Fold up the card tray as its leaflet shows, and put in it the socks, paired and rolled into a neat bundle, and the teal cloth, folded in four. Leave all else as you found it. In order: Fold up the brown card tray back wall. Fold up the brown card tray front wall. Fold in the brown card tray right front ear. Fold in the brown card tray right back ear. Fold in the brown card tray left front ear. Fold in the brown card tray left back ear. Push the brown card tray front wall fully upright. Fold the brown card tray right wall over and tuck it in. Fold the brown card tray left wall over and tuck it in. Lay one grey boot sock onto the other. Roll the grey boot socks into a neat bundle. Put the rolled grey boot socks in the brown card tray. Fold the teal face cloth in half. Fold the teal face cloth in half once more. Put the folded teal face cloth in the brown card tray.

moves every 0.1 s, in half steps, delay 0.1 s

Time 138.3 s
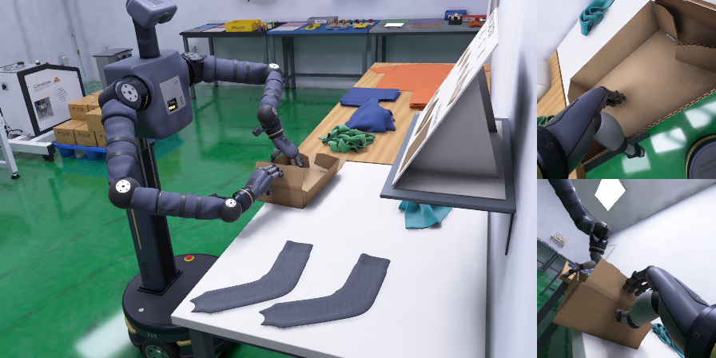C525 R489674612555549568530413539041t515519624i521574625m504576625r487576621l473578609e383652567 L499688663481598511414478547096t516508623i521394624m504393625r488393621l472395602e495617748

hold
Ri500504501 Lm501497501
hold
hold
Ri500504500
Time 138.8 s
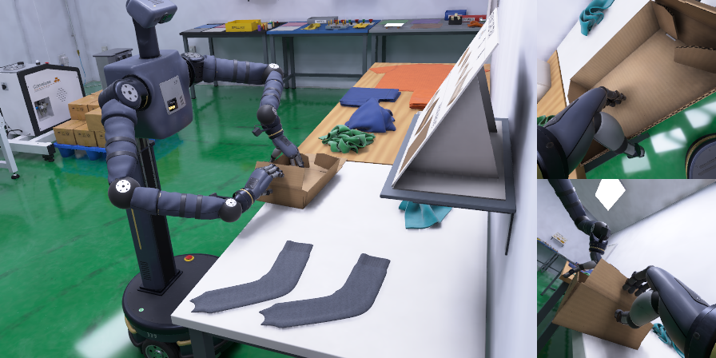C525 R489674612554549568530413539042t515519624i521575626m504576625r487576621l473578609e383652567 L499688663481598511414478547096t516508623i521394624m504393625r488393621l472395602e495617748

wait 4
R504506501497500503500
R504506501494500504500
R506506502491498507500i501502500
R506506502488496510500
R506506502488498510500i501500500 Lm500498501
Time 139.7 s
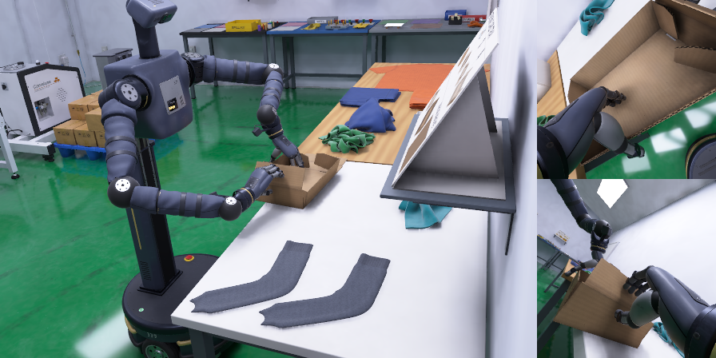C525 R489674612553553567532415542043t515519624i521578625m504576625r487576621l473578609e384650565 L499688663481598511414478547096t516508623i521394624m504393625r488393621l472395602e495617748

R506506502488498510500
R504508501488498510500i500498500
R504508501486498510500i500497500
R505510504486498510500i500496500
R505510504488498510500i500494500
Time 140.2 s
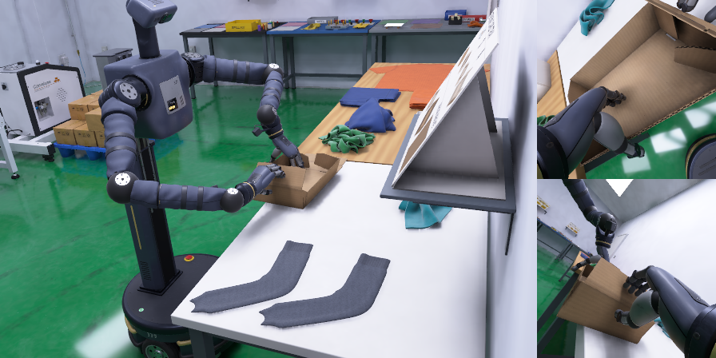C525 R489674612546564562538423551044t515519624i521580625m504576625r487576621l473578609e385645562 L499688663481598510414478547096t516508623i521394624m504393625r488393621l472395602e495617748

R505510504488498510500i500493500
R505510504486498510500i500492500
R505512504485498512500i500492500
R505512504485498512500i500492499
R505512504486498510500i499492499
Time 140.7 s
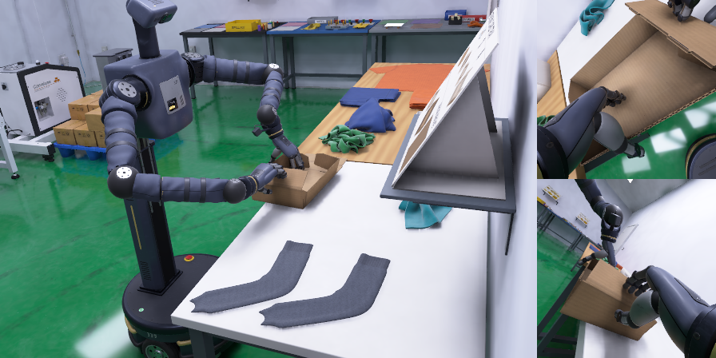C525 R490675613540573555542432560043t515519624i521578626m504576625r487576621l473578609e388640559 L499688663481598510414478547096t516508623i521394624m504393625r488393621l472395602e495617748

R505510504486498510500i499492499
R504510501488500509500i500492499
R504510501492500505500i500493499
hold
R503510499497500503500
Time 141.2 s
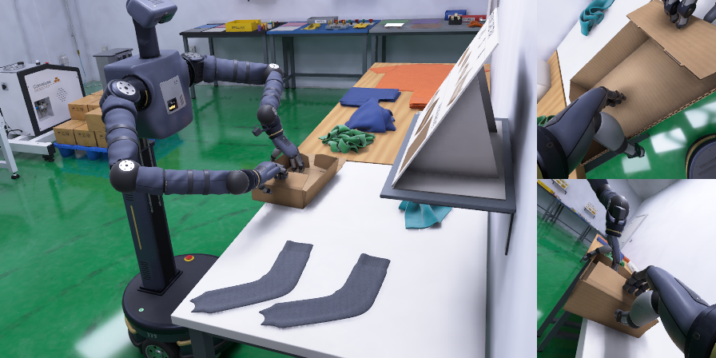C525 R490676614534581548546441567042t515519624i521575625m504575625r487576621l473578609e391635557 L499688663481598510414478547096t516508623i521394624m504393625r488393621l472395602e495617748

hold
hold
R503510499499500502500
Ri500495499
hold
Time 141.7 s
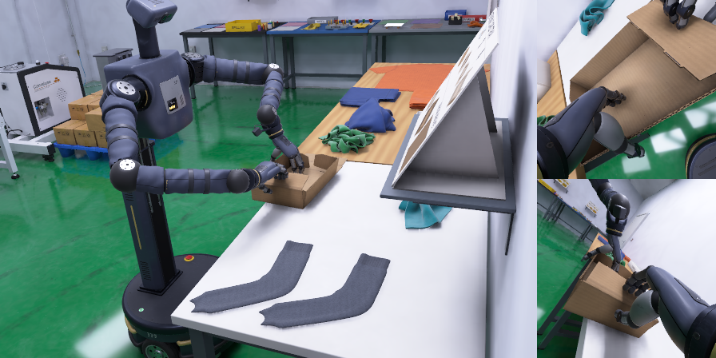C525 R490676614533581548546442567041t515518624i521574625m504575625r487576621l473578609e391635557 L499688663481598510414478547096t516508623i521394624m504393625r488393621l472395602e495617748

Lm499498501
Ri500496500
hold
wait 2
Ri500497499
hold
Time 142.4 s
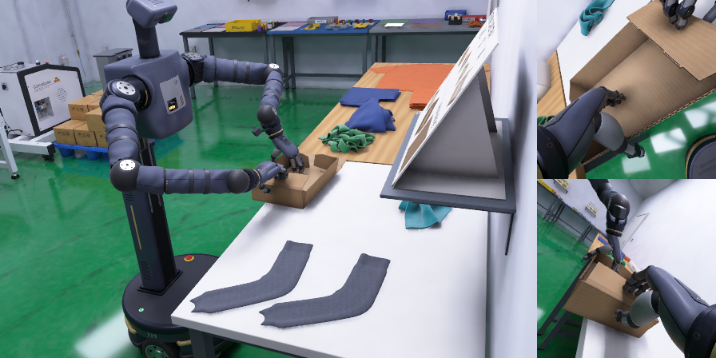C525 R490676614533581548546442567041t515518624i521574625m504575625r487576621l473578609e391635557 L499688663481598510414478547096t516508623i521394624m504394625r488393621l472395602e495617748

Ri501497500 Lm500498501
hold
hold
Ri500497500
hold
Ri500498499
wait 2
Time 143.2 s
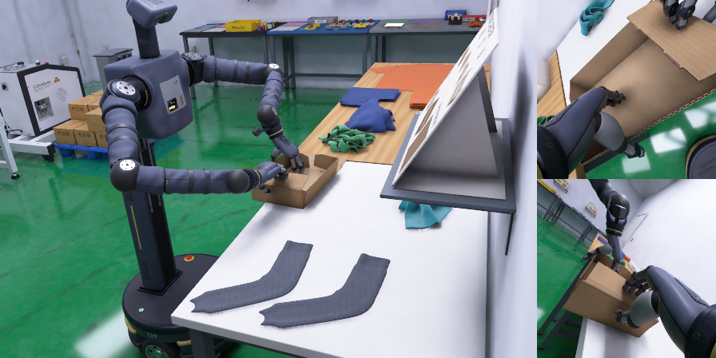C525 R490676614533581548546442567042t515518624i521575626m504575625r487576621l473578609e391635557 L499688663481598510414478547096t516508623i521394624m504394625r488393621l472395602e495617748

hold
Lm500498501
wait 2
Ri499498500
hold
Ri499499501m499500501
hold
Ri500499500
R504510500497500503500
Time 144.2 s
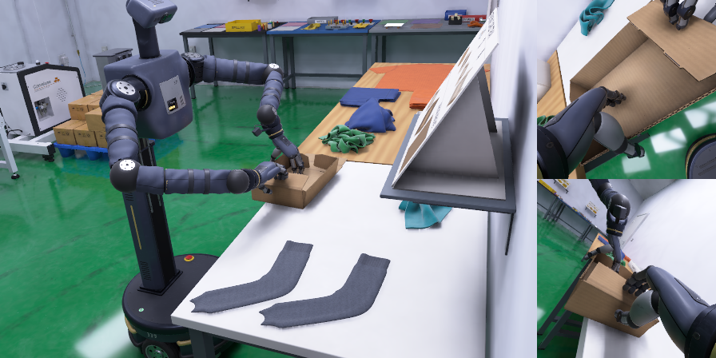C525 R490676614533581548546442567042t515518624i520575626m503576626r487576621l473578609e391635557 L499688663481598510414478547096t516508623i521394624m504394625r488393621l472395602e495617748

R504510501494500504500m500499500
R506512502489500507500 Lt499500500
R506512502486498510500i501500500
R505512504485498512500m501499500
R505512504485498512500 Lm501498502
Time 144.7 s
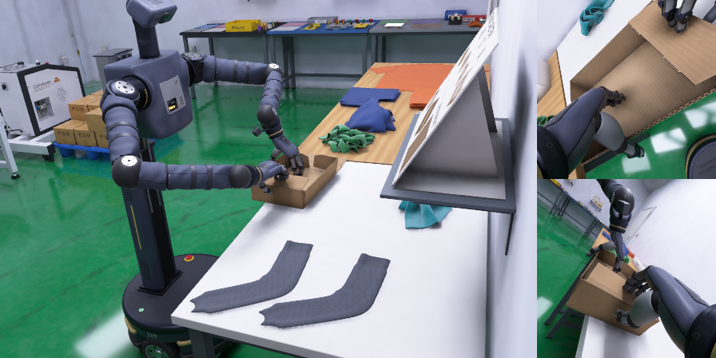C525 R490676614529586542548449572041t515518624i521574625m504575625r487576621l473578609e393632556 L499688663481598510414478547096t515508623i521394624m504393625r488393621l472395602e495617748

R505514504485498512500
R502514505485498512500i500501500m500500501
R502516505485498512500 Lt500502500m500497501
R502516505485498512500 Lt500504500m500497500
R504516506485498512500
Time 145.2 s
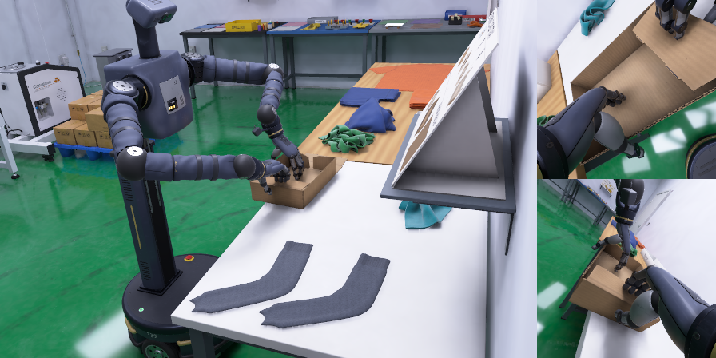C525 R491678615521593531550463578041t515518624i522575625m504575625r487576621l473578609e398625555 L499687663481598510414479547096t515510623i521394624m504394626r488393621l472395602e495617748

R504516506485498512500
R505516504485496512500
R503514503485496512500m500501501
R503516503485498512500
R501518503485498512500
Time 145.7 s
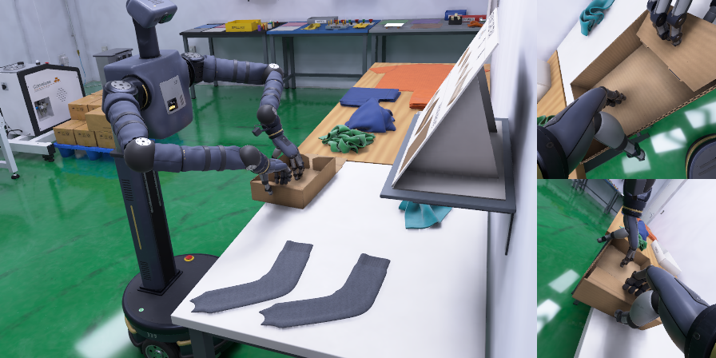C525 R491679616512598518551479583042t515518624i522575625m504576625r487576621l473578609e406619556 L499687663481598510414478547096t515512623i521394624m504393625r488393621l472395602e495617748

R501520503485496512500
R501522503485496512500m500499502
R502524501485498512500i499500500
R500526500483498513500m501499502
R500530500484498513500m501499502
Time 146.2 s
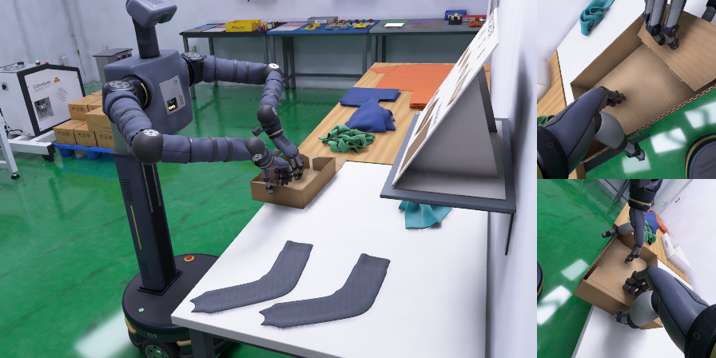C525 R492679617506600506550492586042t515518624i521575625m504575625r487576621l473578609e412614558 L499687663481598510414478547096t515512623i521394624m504393625r488393621l472395602e495617748

R499532497487498512500
Lm499499501
Rm500502504
hold
Rm500503504 Lm499500501
hold
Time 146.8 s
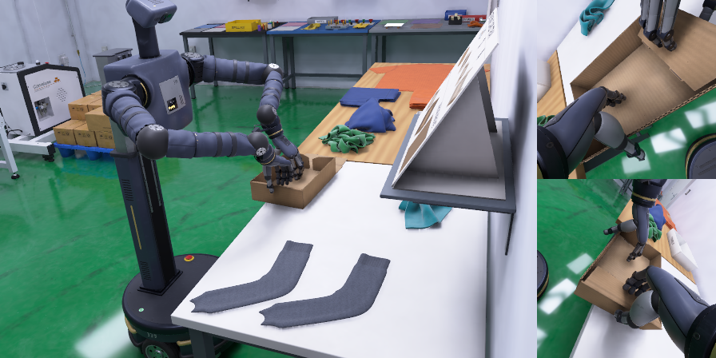C525 R492679617504600502549497587041t515518624i521575625m504573624r487576621l473578609e414612559 L499688663481598510414478547096t515512623i521394624m504393625r488393621l472395602e495617748

R495530492500500506500m500504504
R493528489505502504500
R493522489511502500500m500505504
R494518487515502495500
R493512489517504494500
R495506490518506492500m499500501 Lm500500501
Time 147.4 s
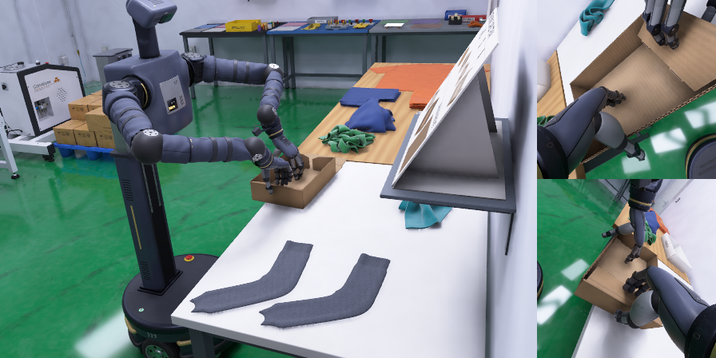C525 R491679616508599510550487586043t515518624i521575625m504578627r487576621l473578609e409616557 L499688663481598510415478547096t515512623i521394624m504393625r488393621l472395602e495617748

R497502490520504492500i501500500m499498500
R499498491521504490500i501499500m500496500
R497498490519504488500m500496499
R497500490519504488500m500495498 Lt501499500
R498500489519504488500m500495498
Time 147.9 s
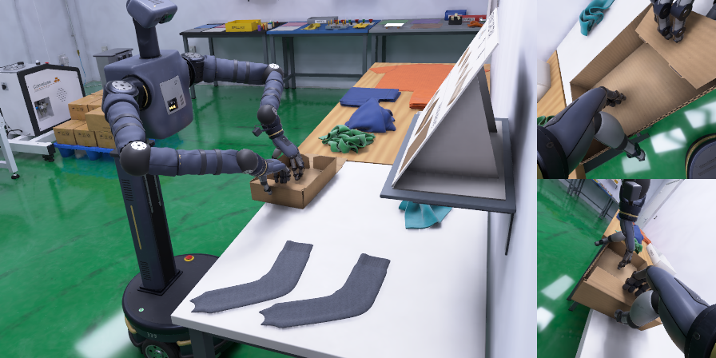C525 R490678615518595527551467580044t515518624i521575625m504579628r487576621l473578609e400623555 L499688663481598510414478547096t515513623i521394624m504394625r488393621l472395602e495617748

R498500489521504489500m500495498
R499502491521504489500
R498502493520504486500m500498499 Lt500501500m500499502
R499502491520504486500
R499502491519504488500
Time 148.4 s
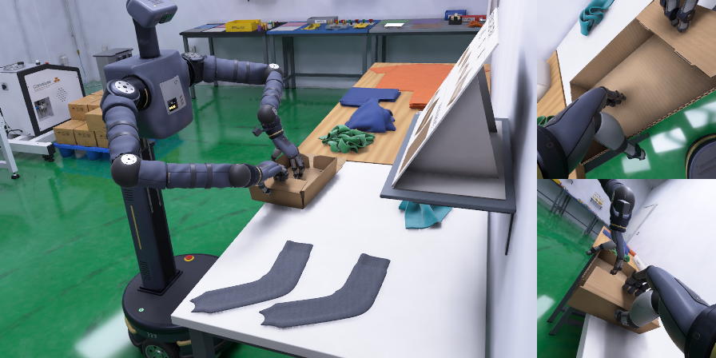C525 R490676613532584544547446569042t515518625i521575625m504574625r487576621l473578609e391633556 L499688663481598510414478547096t516513623i521394624m504394625r488393621l472395602e495617748

R498502493519504488500
R499502491520504486500 Lt500499500
R498502493520502486500 Lt499498500
R498502493520502486500m500500499
R498502493520502486500t500502500
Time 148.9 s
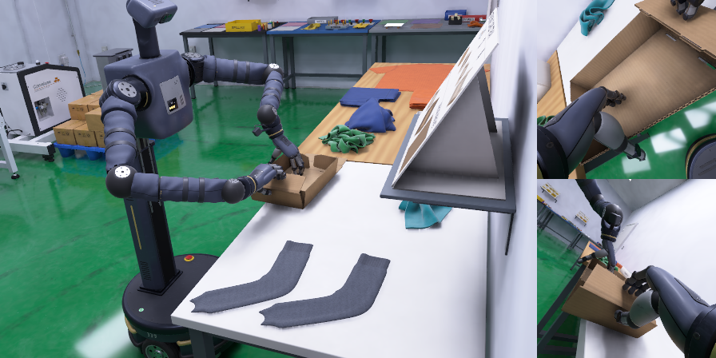C525 R489675612543570558541428556042t515517625i521575625m504574625r487576621l473578609e385642560 L499687663481598510414478547096t515512623i521394624m504394625r488393621l472395602e495617748

R500502494519504488500i499500500m500501500 Lm499498501
R501502496517502489500m500501501 Lt501501500
R501502498512502491500m500501501
R503502499506502496500
Lm500497501
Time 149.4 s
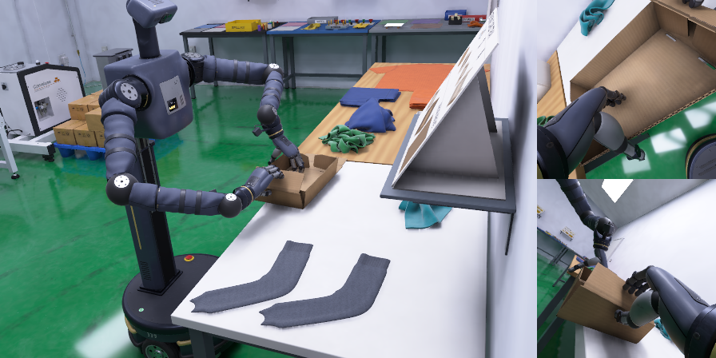C525 R488674611550557565534418545042t515518625i521575625m504575625r487576621l473578609e383648563 L499687663481598510414478547096t515513622i521394624m504394625r488393621l472395602e495617748

Rt500502499
R502502501
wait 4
Rt500502500i501500500
Lm500497500
hold
Rt500501501
R506502502 Lm500497501
R507502509500498500500 Lt500499501
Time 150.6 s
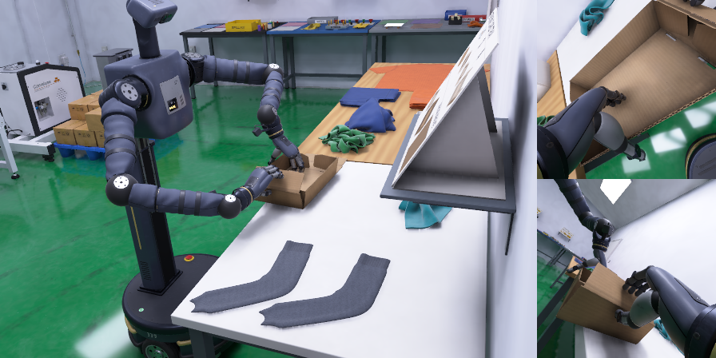C525 R488674611551556566534417544042t515518624i521576626m504575625r487576621l473578609e383648564 L499688663481598511414478547096t515513622i521394624m504394625r488393621l472395602e495617748

R510502514500496500500 Lm500497501
R510502512496496505500
R510502508491498507500 Lm500497501
R508502503489498507500
R506502502488498509500t501500499 Lt500497500
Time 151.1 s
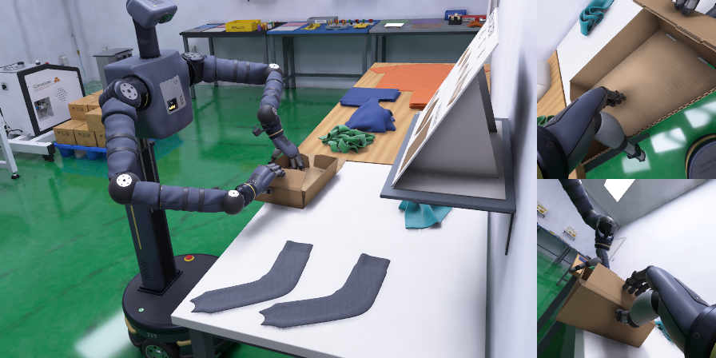C525 R490674613547561564536421549041t515519625i521576626m504575625r487576621l473578609e386646563 L499688663481598511414478547096t515513623i521394624m504393625r488393621l472395602e495617748

R507502505488498509500
R507502505488498509500i499500500
R506502502490498509500i499500500 Lt500501500
R506502502488500509500t501499500 Lm500497501
R506504502488500509500t500499500
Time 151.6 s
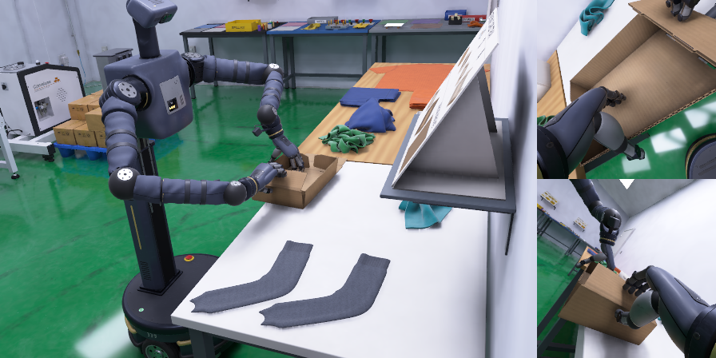C525 R490674614541571557541429558042t515519624i521576625m504575625r487576621l473578609e388641560 L499688663481598510414478547096t515512623i521394624m504394625r488393621l472395602e495617748

R504504501489498507500
R504504501489498507500
R506506502488498509500
R506504502490500509500
R506504502490500509500
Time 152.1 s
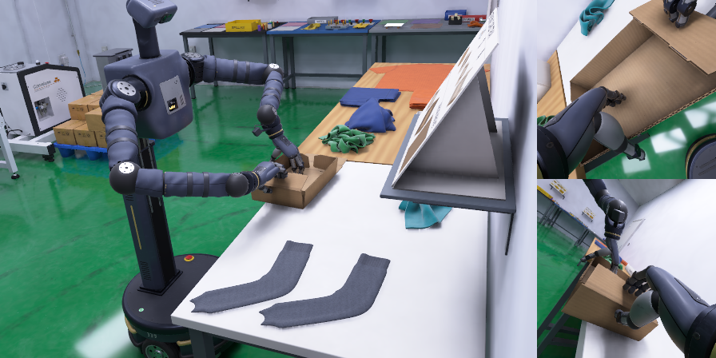C525 R490675615536578551544438565042t515518624i521576625m504575625r487576621l473578609e390637558 L499688663481598510414478547096t515512623i521394624m504394625r488393621l472395602e495617748

R506504502488498509500
R506506502488498509500
R506506502488498509500 Lt500499500
R506506502488498509500
R505506504488498509500 Lt500498500
